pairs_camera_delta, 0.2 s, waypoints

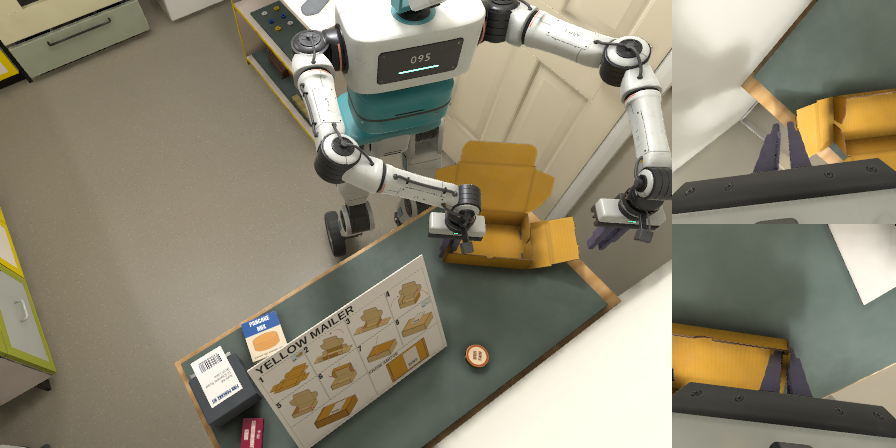R 295 76 1246, 3 49 87, -99 -8 8, 9. L 639 47 1132, 3 49 87, -100 -7 7, 14. Base. Camera 1961, -3 -49 -87

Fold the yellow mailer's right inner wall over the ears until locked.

R: position x=+0 y=+1 z=+3 rotation rx=-0.2 ry=-0.1 rz=+0.2 grip=-1 | L: position x=+0 y=+0 z=+0 rotation rx=+0.0 ry=+0.0 rz=-0.2 | base forward=+0 left=+0 turn_left=+0.0
